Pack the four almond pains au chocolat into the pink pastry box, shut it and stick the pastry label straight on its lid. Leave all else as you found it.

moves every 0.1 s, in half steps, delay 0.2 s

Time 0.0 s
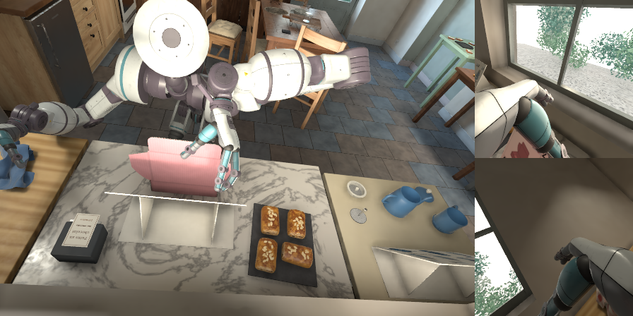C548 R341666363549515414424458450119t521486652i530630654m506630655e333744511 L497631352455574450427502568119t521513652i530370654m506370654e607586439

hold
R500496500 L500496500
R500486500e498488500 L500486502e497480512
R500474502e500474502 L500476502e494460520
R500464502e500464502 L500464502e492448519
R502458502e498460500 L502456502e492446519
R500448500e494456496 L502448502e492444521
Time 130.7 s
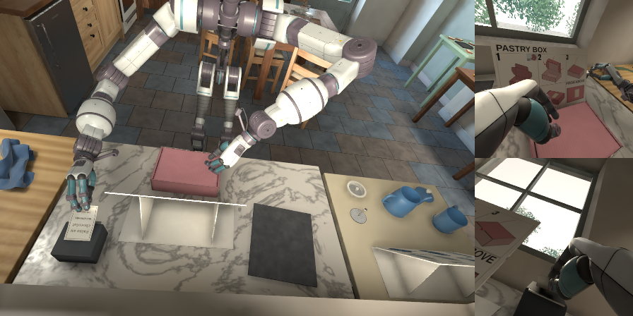C548 R403695356526554420499417444000t521550652i530565654m506568654e371686527 L501687408439575526520483597010t521458653i529427654m506427654e629591473

R518476592499504496500t502514495
R522480600499504494500t501515494i499488495m500495497
R524482602499504494500t502517494i500487495m500494498
R526486599499504496500
R525484597499504496500t502518493i499486494m500494497e520526592
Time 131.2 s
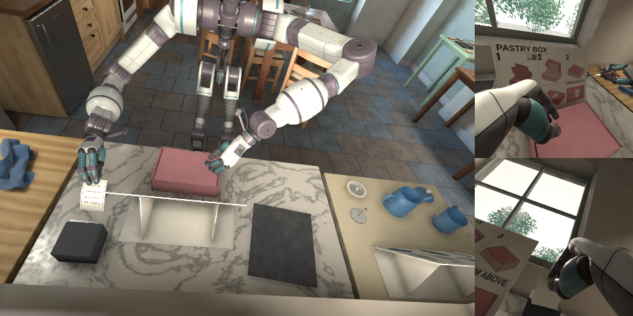C548 R407686379525553419493418444000t521550652i529564654m506568654e373697550 L501687408439575526520483597010t521458653i529427654m506427654e629591473

R527486597499504494500t502520492i499485493m500493496e522524590
R536486588499502494500e537530579
R548492575501502496500t503522492i499484493m501492497e553538565
R566490557501504496500e568544544
R581496542501504494500e582552530
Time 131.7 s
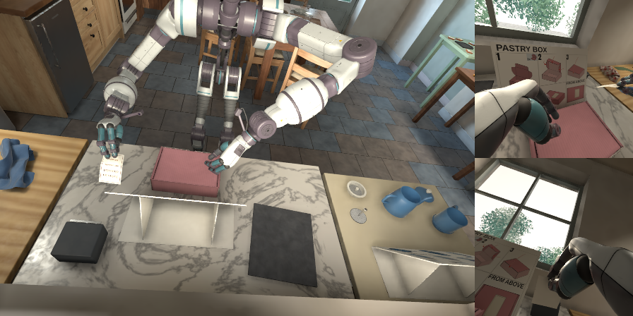C548 R415682404524552418488418444000t522550652i531563654m505567654e382705572 L501687408439575526520483597010t521458653i529427654m506427654e629591473

R593500528499504494500e597556513
R602500520499504496500e610556503 L500500500
R606500516499504496500
R606500516499504496500
R606500516501502494500
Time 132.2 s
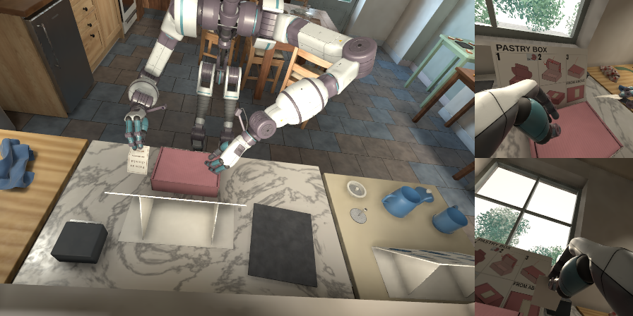C548 R439681414523551417482419445000t521550652i528564654m506567654e410720576 L501687408440575526520483597010t521458653i529427654m506427654e629591473

R606500516501502494500
R601500515499504496500
R595500513499504496500
R573500511
R546500507502500498500
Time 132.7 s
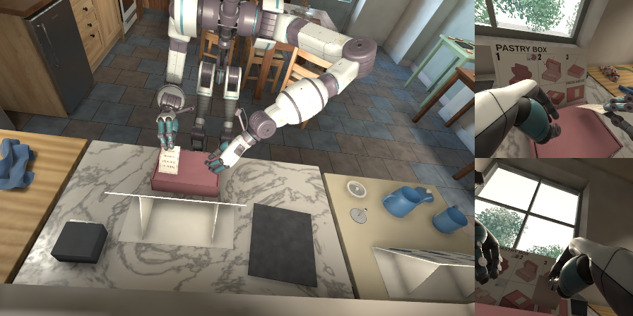C548 R467681418522550416476420445000t521550652i528564654m506567654e445727579 L501687408440575526520483597010t521458653i529427654m506427654e629591473

R521500503
hold
hold
hold
R500504500500498502500
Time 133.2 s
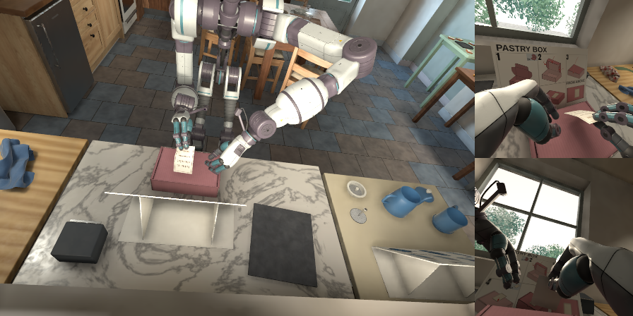C548 R475681419522551417475420445000t521550652i528564654m506567654e452727579 L501687408440575526520483597010t521458653i529427654m506427654e629591473

R498506498499496504500
R496510499499492508500
R496514499500488512500
R498518498502490510500
R498520498501492506500
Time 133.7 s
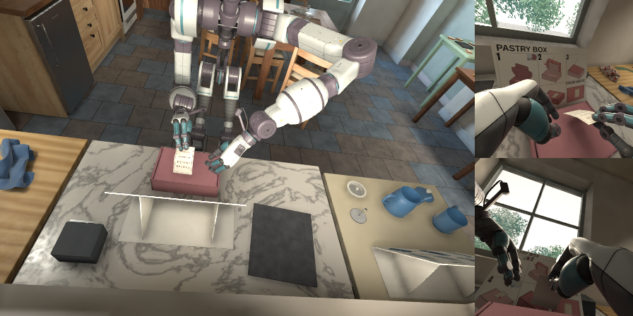C548 R475682419523552417481419444000t521550652i528564654m506567654e442727578 L502687408439575526520483597010t521458653i529427654m506427654e629591473

R500520502
R501522508
R502520514
R501520518
R499518518t502521491m500493496
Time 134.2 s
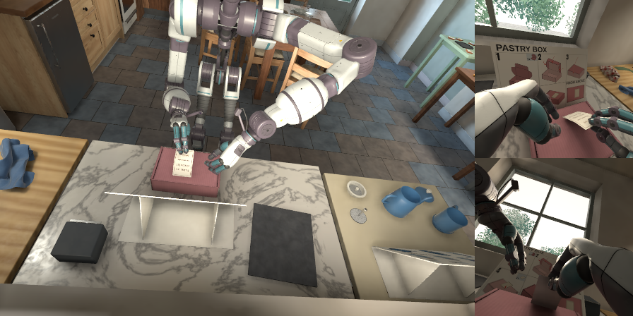C548 R475688420525553419487419443000t521550652i528564654m506567654e436726581 L501687408440575526520483597010t521458653i529427654m506427654e629591473

R501520518
R500522516
R500522514
R500524514
R500524514
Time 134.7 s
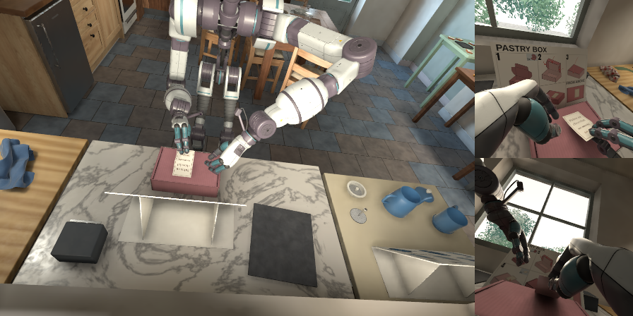C548 R475693425525553419487419443000t521550652i528564654m506567654e438725588 L501687408439575526520483597010t521458653i529427654m506427654e629591473

R500522512
R500522510
R501518506
R501512504
R500506502
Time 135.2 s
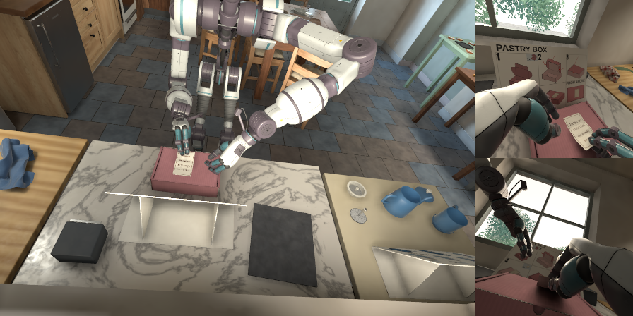C548 R475700428525553419487419443000t521550652i528564654m505567654e440724594 L501687408440575526520483597010t521458653i529427654m506427654e629591473

hold
hold
L488502500
L474506500
L453512499
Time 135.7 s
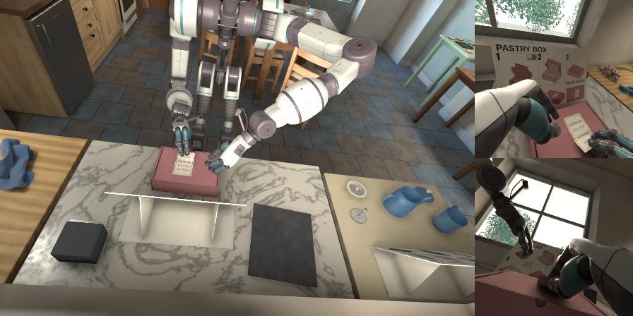C548 R475701428525553419487419443000t521550652i528564654m505567654e440724594 L501687408439575526520483597010t521458653i529427654m506427654e628591473

L435516498
L423520500e450534463
L423520498
Ri501482492m501494497 L431522499
L443528499
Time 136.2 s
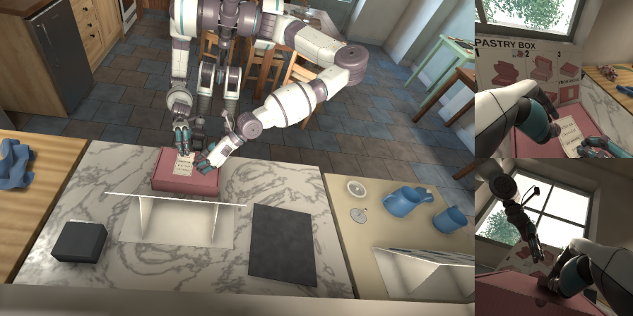C548 R475701428525553419487419443000t521550652i528564654m505567654e440724594 L485691408440575526520483596010t521458653i529427654m506427654e617599464

L462532500
Rt500521491i495486493 L478534499e482532491
L490532500
L496526501
Rt502521492i498484493 L500522502
